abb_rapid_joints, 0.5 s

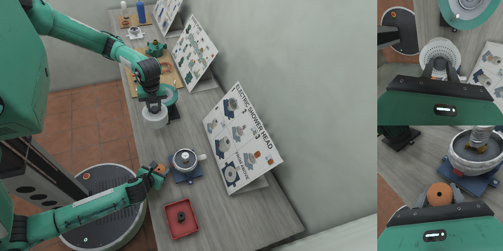R joints -18 11 -9 103 49 -46 122, 432 -129 28, 51 60 -62, 76 -65 0, 53. L joints 40 24 -61 113 -131 108 156, 456 63 223, 0 -1 -100, 100 -8 0, 33. Torso joints 844. Base. Camera 423 -547 915, 18 57 -81, 96 -26 3
T_ROB_R: MoveAbsJ [-18.1,10.9,-9.3,102.7,49.2,-46.4,122.1], vmax, fine, tool0;
T_ROB_R: g_MoveTo 53.0;
T_ROB_L: MoveAbsJ [40.3,23.5,-60.6,113.0,-131.0,108.3,155.9], vmax, fine, tool0;
T_ROB_L: g_MoveTo 32.7;
Set_torso [843.9];
Set_base [0.0,0.0,0.0];

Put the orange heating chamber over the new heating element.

T_ROB_R: MoveAbsJ [-16.7,11.0,-8.0,112.3,44.2,-54.9,131.2], vmax, fine, tool0;
T_ROB_R: g_MoveTo 43.0;
T_ROB_L: g_MoveTo 0.0;
